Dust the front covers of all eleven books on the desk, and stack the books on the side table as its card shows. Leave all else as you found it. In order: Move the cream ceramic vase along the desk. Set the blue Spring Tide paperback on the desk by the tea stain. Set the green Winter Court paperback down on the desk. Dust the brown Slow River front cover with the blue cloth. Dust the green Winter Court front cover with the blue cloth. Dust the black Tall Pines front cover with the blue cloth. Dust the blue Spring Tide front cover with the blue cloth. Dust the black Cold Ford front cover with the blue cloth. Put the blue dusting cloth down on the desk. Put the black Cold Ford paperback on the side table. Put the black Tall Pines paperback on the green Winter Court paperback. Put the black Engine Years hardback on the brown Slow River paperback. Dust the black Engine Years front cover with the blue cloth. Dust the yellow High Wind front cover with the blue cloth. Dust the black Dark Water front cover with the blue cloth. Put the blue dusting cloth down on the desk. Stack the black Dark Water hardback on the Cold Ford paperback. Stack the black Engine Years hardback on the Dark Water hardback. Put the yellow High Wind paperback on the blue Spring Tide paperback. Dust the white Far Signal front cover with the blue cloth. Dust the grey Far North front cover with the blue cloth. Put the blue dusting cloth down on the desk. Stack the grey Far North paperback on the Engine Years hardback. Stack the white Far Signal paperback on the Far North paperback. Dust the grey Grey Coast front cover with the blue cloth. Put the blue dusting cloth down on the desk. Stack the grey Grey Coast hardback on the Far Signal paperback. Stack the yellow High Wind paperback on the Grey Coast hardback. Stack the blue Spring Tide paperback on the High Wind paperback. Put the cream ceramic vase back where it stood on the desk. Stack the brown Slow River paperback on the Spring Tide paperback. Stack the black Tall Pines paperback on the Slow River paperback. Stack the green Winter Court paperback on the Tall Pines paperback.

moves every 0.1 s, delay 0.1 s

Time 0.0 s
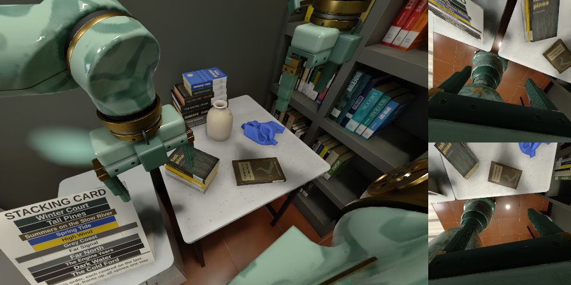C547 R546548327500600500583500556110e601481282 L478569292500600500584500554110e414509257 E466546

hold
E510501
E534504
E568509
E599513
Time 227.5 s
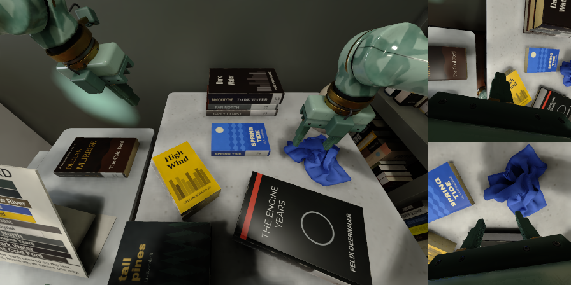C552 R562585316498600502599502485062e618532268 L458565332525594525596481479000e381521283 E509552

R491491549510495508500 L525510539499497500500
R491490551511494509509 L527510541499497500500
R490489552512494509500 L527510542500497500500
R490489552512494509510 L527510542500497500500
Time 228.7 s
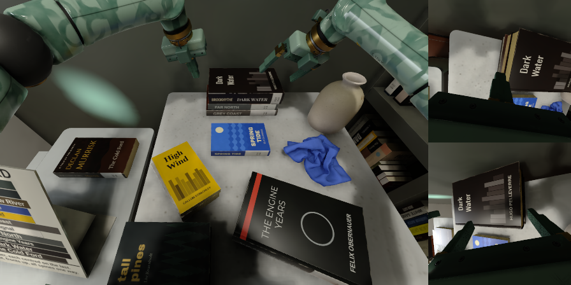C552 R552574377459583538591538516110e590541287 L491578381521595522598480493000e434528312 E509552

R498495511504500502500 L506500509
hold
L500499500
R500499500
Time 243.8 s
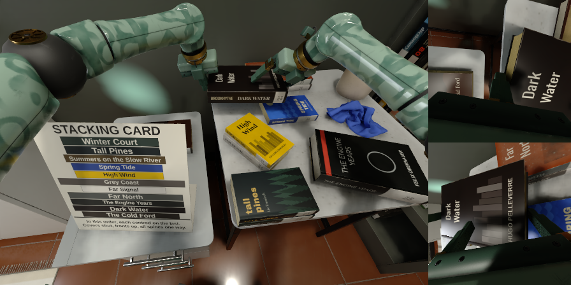C552 R548584377460581542592536517110e592548285 L496591381517596523599484495000e440533313 E509552

B498507498
B498508497
B498509497
B498510498
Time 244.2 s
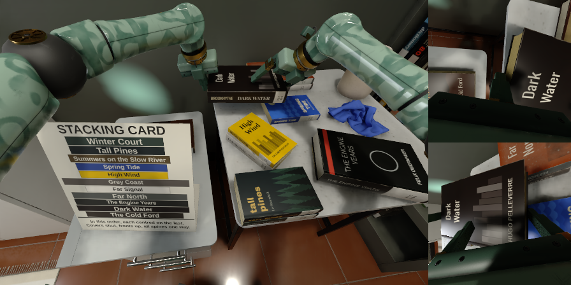C552 R548584377460581542592536517110e593548285 L496591381517596523599484495000e440533313 E509552

B497510498
B497510497
B497510497
B498510497
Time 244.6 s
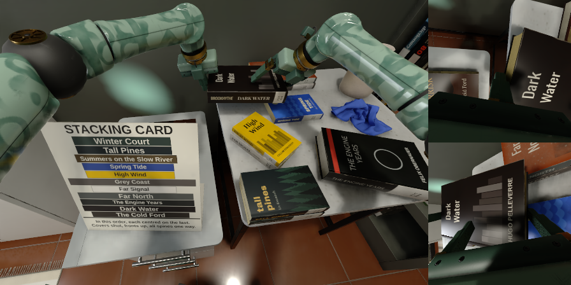C552 R548584377460581542592536517110e593548285 L496591381517596523599484495000e440533313 E509552

B498509498
B498508498
B498507498
B499506498
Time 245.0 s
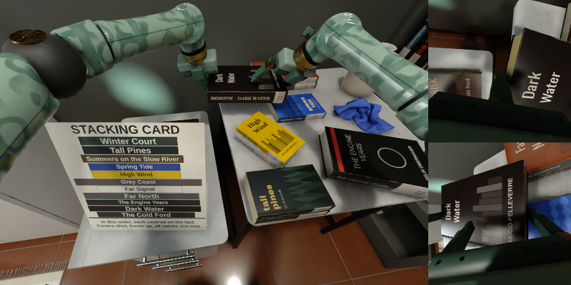C552 R548584377460581542592536517110e592548285 L496591381517596523599484495000e439533313 E509552

B499504499
B499503500
hold
B500502499
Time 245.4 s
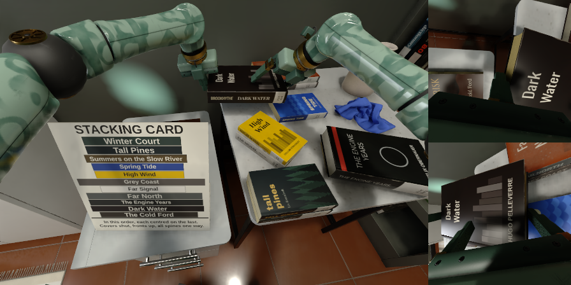C552 R548584377460581542592536517110e593548285 L496591381517596523599484495000e440533313 E509552

B499504498
B498507498
B498508498
B499506499
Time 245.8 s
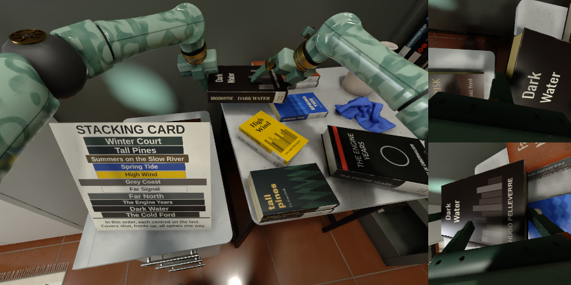C552 R547584377460581542592537517110e592548285 L496591381517596523599484495000e439533313 E509552

B499503499
hold
hold
hold
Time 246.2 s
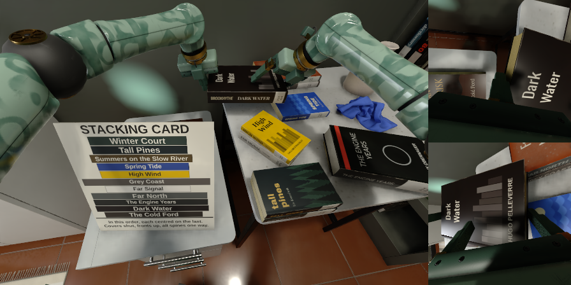C552 R548584377460581542592536517110e592548285 L496591381517596523599484495000e440533313 E509552

hold
hold
R479494494 L506494492
R471493490501495505500 L498493488500500495500
R458493484501494505500 L485492482500499495500
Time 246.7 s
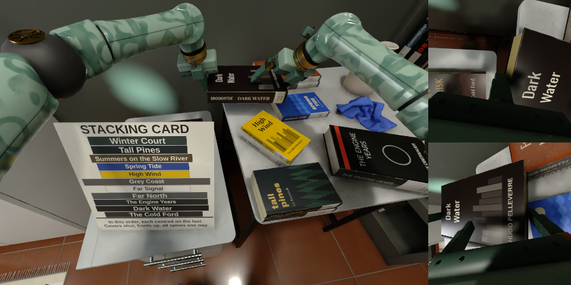C552 R547584376460581542592536517110e592548285 L496591380517596523599484495000e438533313 E509552

R448493480501493505500 L475492476500498495500
R441493476501493505500 L467492472500497496500
R439492475501493505500 L465492470500497496500
R439493474501492505500 L465493470500498495500
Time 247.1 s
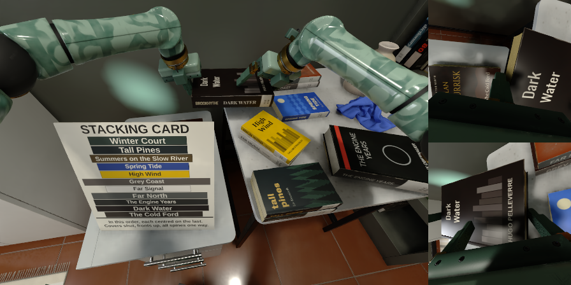C552 R533583371458581541591536520110e591548286 L482590373516596524599484499000e419531310 E509552

R439495474500492505500 L464494471500498495500
R440499474500492505500 L465498472499497496500
R441504475500493505500 L466503473499497496500
R444512475500493505500 L468512474500498496500e464504473
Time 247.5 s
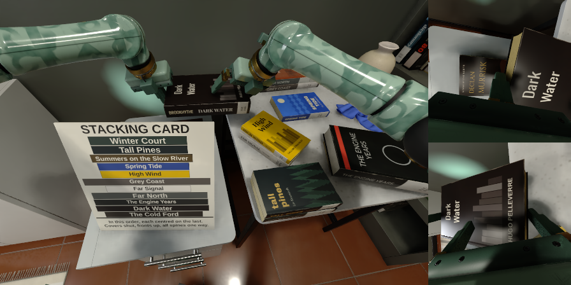C552 R514583363457581539590536524110e586549288 L462590362515596525599483503000e399530301 E509552

R446519476500493505500 L470519475500498496500e467508473
R450526477500493505500 L473525477500498496500
R453531478500493505500e479521500 L477530479500498496500
R458531481 L481531483
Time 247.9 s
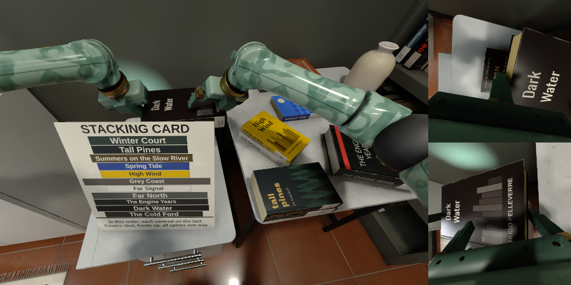C552 R497592356455582537589536528110e577554290 L445599353515596525598483507000e385534290 E509552

R463529482500495505500 L487530485501499496500
R473524486 L496523491
R481516491500496505500 L504515496
R486506493 L509505499
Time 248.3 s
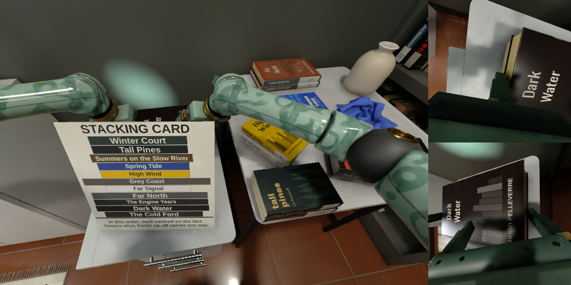C552 R487606351455582536588536530110e571561289 L436613347514596526598483510000e379539283 E509552

hold
hold
hold
hold
R488497494 L511496500
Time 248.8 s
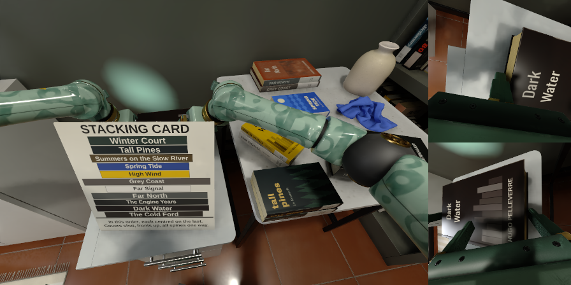C552 R487609351454581536588536531110e570562288 L435616347514596526598483510000e379540283 E509552

R488499494 L511498500
R488501494 L511500500
R488501494 L510500500
R487500494 L510500500
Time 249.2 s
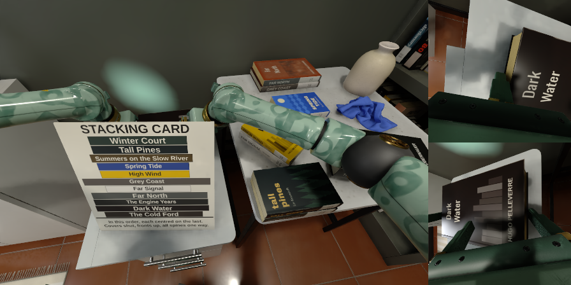C552 R487611351454581536588536531110e570563288 L435618347514596526598483510000e379541283 E509552

R500497499500500500500 L500498499500500500500
hold
hold
hold
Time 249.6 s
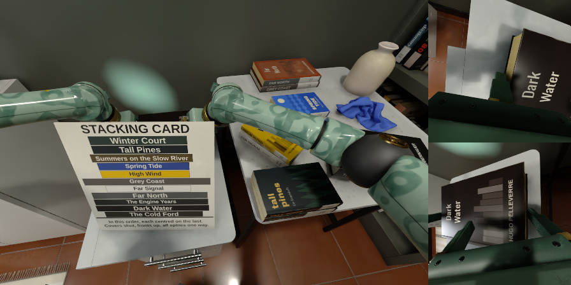C552 R487610351455582536589535530110e570563289 L435617347513596526598484510000e379541284 E509552

hold
hold
R504499500 L497499499
R508499501 L493499498
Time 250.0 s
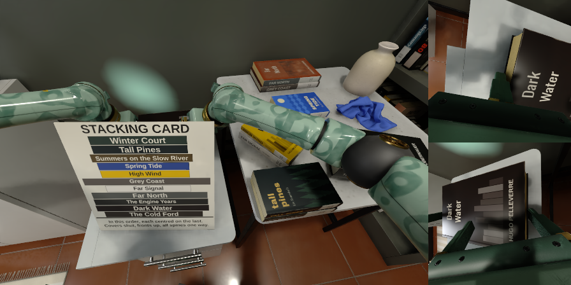C552 R487610351454581536588536531110e570563288 L435617347514596526598483510000e379541283 E509552

R512499502 L488499497
R512499501 L488499497
R508499500 L492499498
hold
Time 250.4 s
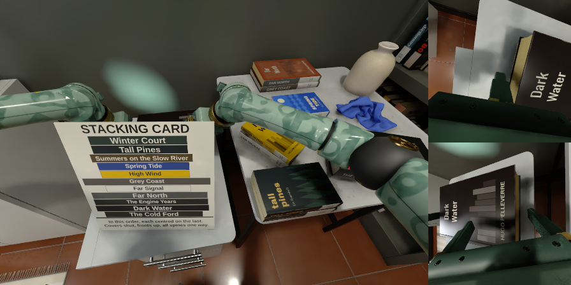C552 R491610352454581536588536531110e573563288 L431617346514596526598483510000e377541281 E509552

hold
L500499500
R500498499 L500498500
R500492500 L500492500
R501485500 L500484499
R501473499 L500472499
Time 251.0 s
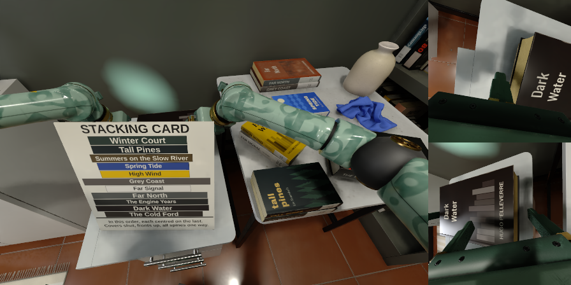C552 R492608352454581536588536531110e574562288 L430615346514595526598483510000e376540279 E509552

R501463499 L500463500
R500458500 L499458500
R501458500 L499458499
R501457500 L500458499
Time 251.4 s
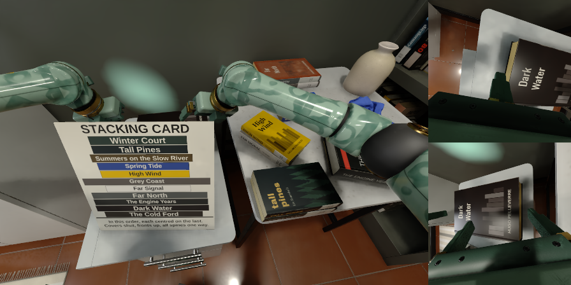C552 R492596352454581536588536531110e575556290 L430602347514595526598483510000e375537278 E509552

R501459500 L500460499
R500468499 L500468500
R500479499 L500479500
R500489500 L500489500e501493501
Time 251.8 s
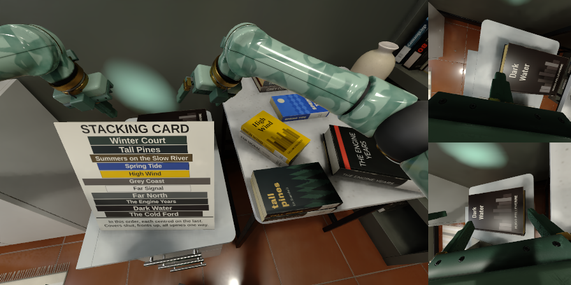C552 R492579352454581536588536531110e576547292 L430587346514595526598483510000e374533277 E509552

hold
hold
hold
hold
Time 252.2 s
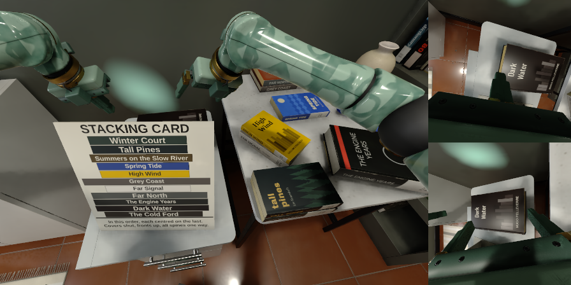C552 R492577352454581536588536531110e576545292 L430584346514596526598483510000e374531277 E509552

Le501490500
Le501484499
L501498500e502482500
Le502484501
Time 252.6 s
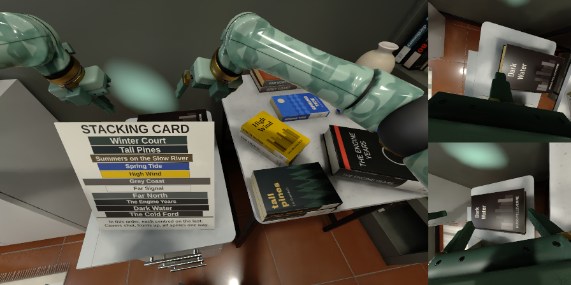C552 R492577352454581536588536531110e576545292 L430584347514596526598483510000e375528277 E509552

Re501501500 Le503482500
Re501500500 L500500499500500499500e504480499
Le506478500
Le507479501
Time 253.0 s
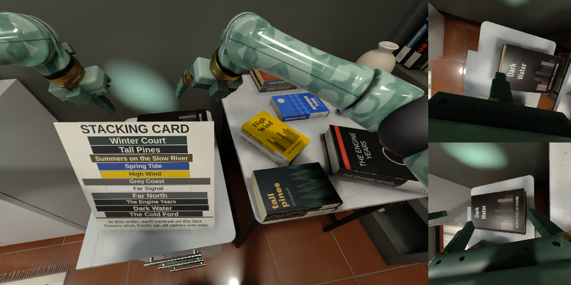C552 R492577352454581536588536531110e576545292 L430584346514595526598483510000e376520276 E509552

Le508479501
hold
hold
hold
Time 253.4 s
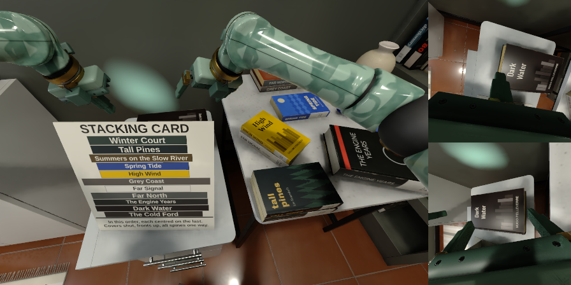C552 R492577352454581536588536531110e576545292 L430584346514595526598483510000e378512276 E509552

hold
hold
R506496497499501499497 L506494498500501500500
R514491493498502499500 L514487496499501500500e503499504
R527483488497503499492 L525478493498502500500e505499507
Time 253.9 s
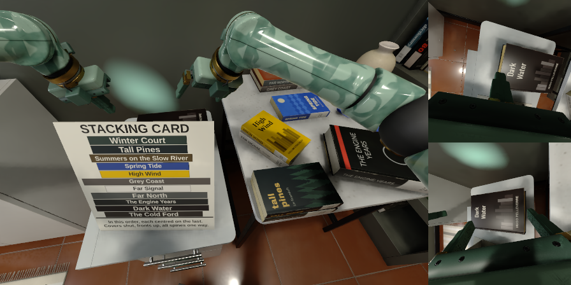C552 R493576351454582535588536530107e576544291 L430583346515596526598483509000e379512276 E509552

R537478483495504498482 L534472490497504500500e509499512
R545479480494504497500 L542473489497505500500e513497516
R549483479494505497489 L546478488497505500500e516497519
R551490478493505498500 L547487488497504499500e521494521
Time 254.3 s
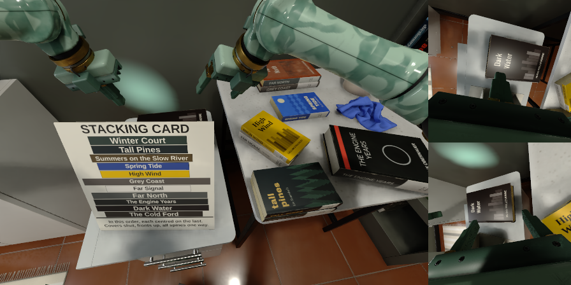C552 R507569345458585533590535524089e589539288 L444573343515596522598483505000e382511281 E509552

R552497477493505498490 L548494488497504499500
R552503477493505497500 L548502488497505499500
R551508477493505497491 L547507488497505500500
R549513478493505497500 L545512488497505499500
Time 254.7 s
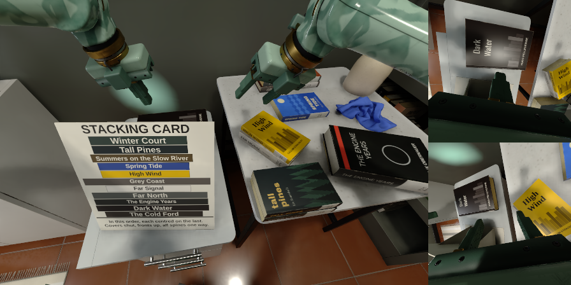C552 R528567336463588529593534514068e605536279 L464571338517597517599483500000e393508290 E509552

R546517480493505497496 L542514489497505499500
R534514484494504498500 L531513492
R522509490 L520509495499502499500
R510504494498501499500 L509504497
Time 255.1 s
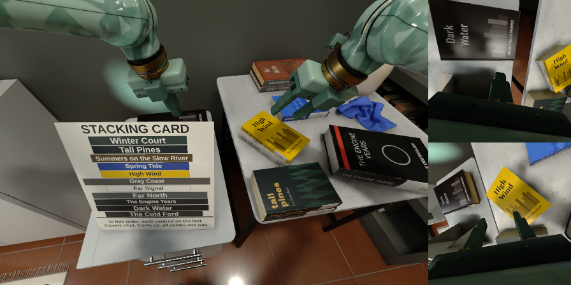C552 R546572328468592524595532504055e617537269 L481576333518598511598483494000e405507298 E509552

hold
hold
R500500500
B500499500
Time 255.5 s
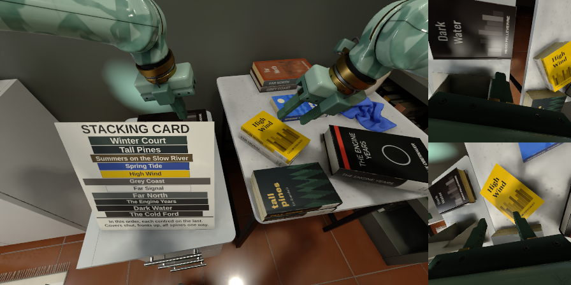C552 R549574327468592523595532503055e619537267 L483578332519598511598482493000e407508299 E509552

B502493500
B506483500
B510470500
B514459500
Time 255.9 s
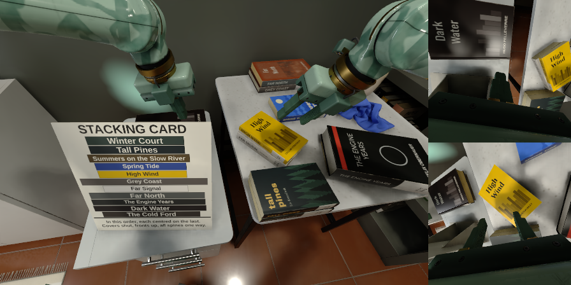C552 R549574327469592523595531503055e620537267 L483578333519598511598481493000e408508300 E509552

B516452500
B517448501
B518448501
B517450500
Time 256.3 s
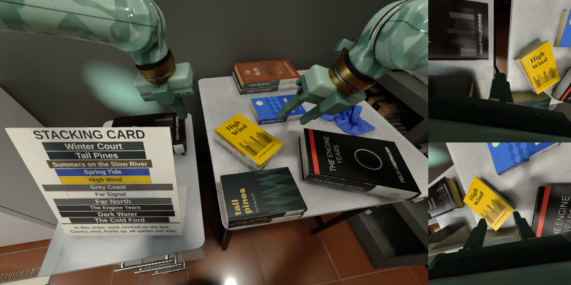C552 R549574327469592523595532503055e619537267 L483578332519598511598482493000e407508299 E509552

B514457500
B511466500
B508478500
hold
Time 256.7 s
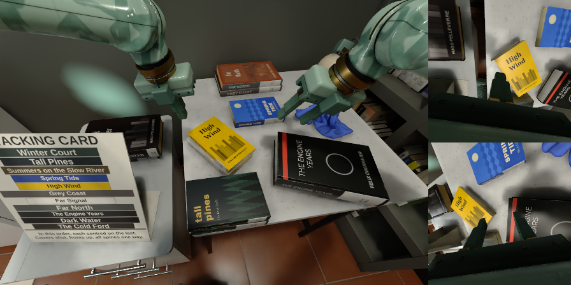C552 R549574327468592523595532503055e618537267 L483577332519598511598482494000e406508299 E509552

hold
hold
hold
hold
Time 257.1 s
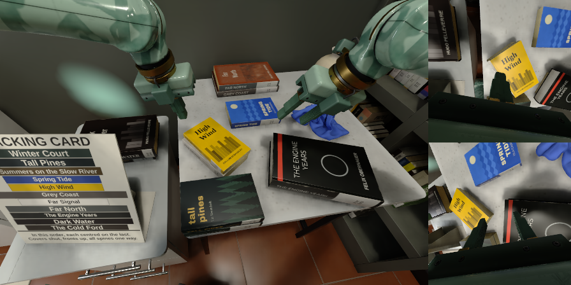C552 R549574327469592523595532503055e619537267 L483578333519598511598482493000e407508300 E509552

hold
hold
hold
hold
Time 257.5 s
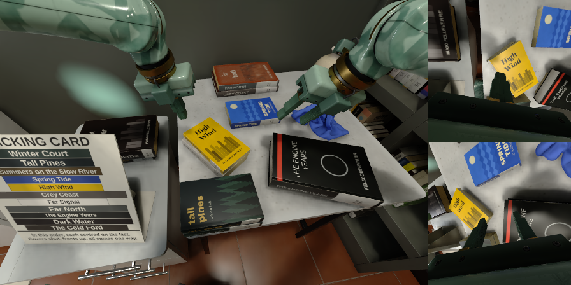C552 R549574327469592523595532503055e619537267 L483578332519598511598482493000e407508299 E509552

R507501496499501500497 L506501498500501500500
R515504493498502499488 L514503496499501500500
R529508487497503499500 L527506493498503500500
R540511482495504498490 L538508490498504500500
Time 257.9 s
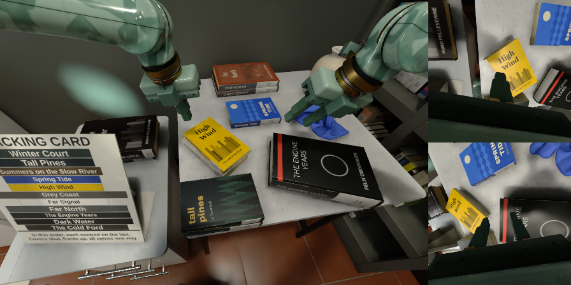C552 R555576324470593521595531500043e623538262 L489579331519598509598482492000e412508302 E509552

R547513479494505498500 L544510488498504500500
R548514478494505498490 L545510488497504499500
R548514478494505498500 L545511488497505499500
R549514478494505497490 L545510488497505499500
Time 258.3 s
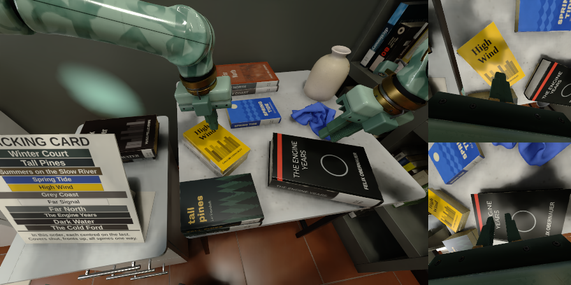C552 R573581316473595516596528492023e629539252 L505583327520598504597481487000e424509306 E509552

R550513478494505497500 L546510488497505499500
R548513478493505497494 L546510488498505499500
R547513479493505497500 L544511489498505499500
R544512481494504498495 L541510490498504499500
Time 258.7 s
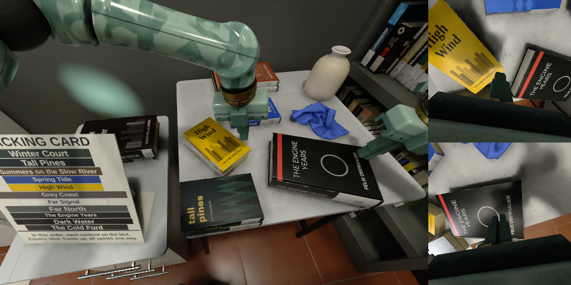C552 R593587307477597509596524482003e635539237 L524588321520598499596480481000e442513310 E509552

R534509485496503498500 L531507492498503499500
R521506490497502498500 L520504494
R510502495 L509501497
L503500499
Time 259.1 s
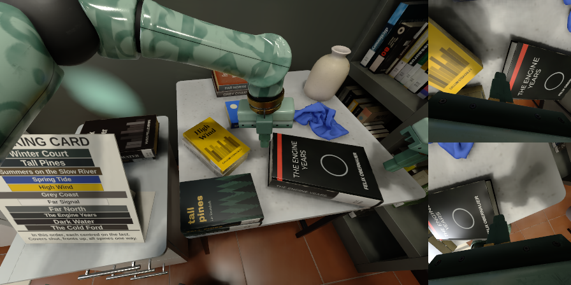C552 R606590301480598505595521477000e637539229 L536591318520598495595479478000e454518310 E509552

hold
R499500500
R499501500 L499501500
R499506502 L499507500500501500500e502501500
R499513503500501500500 L500514500
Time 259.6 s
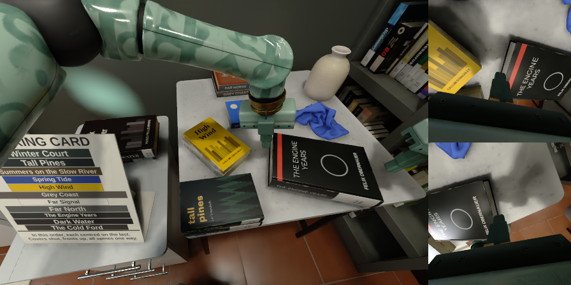C552 R606591301480598505595520477000e637539229 L536591318521598495595479478000e455518310 E509552

R500520503 L500520500
R500523502 L500523500
R500524501501500500500 L500524500
R499523500 L500523500
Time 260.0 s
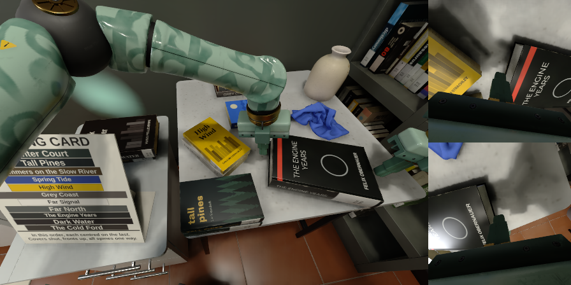C552 R606599302480598504595520477000e636541230 L536600318521598495595479477000e456522310 E509552

R497517500 L502518499
R494511500 L505512498
R492505501 L508505498
R490501502 L509501497
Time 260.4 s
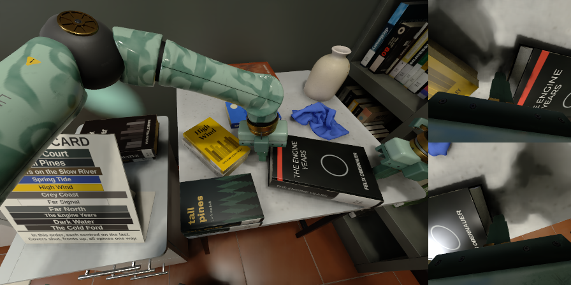C552 R604606302480598505595520477000e636544231 L538607318521598495595479477000e458527310 E509552

R490499502 L509500497
R490499502 L508500498
R490500501 L508500498
hold
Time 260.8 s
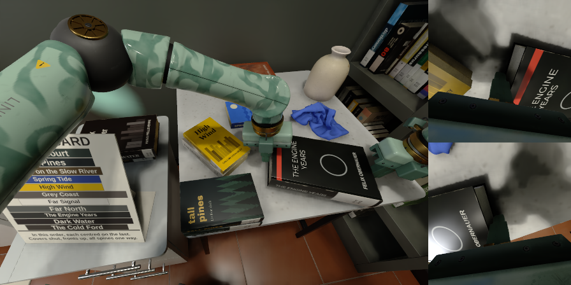C552 R603607303482598505595519476000e636544233 L540607318519598495595480477000e461528310 E509552

hold
R491493502 L507493497
R490484502 L506484497
R485473505 L501472499
R477465508 L494464501
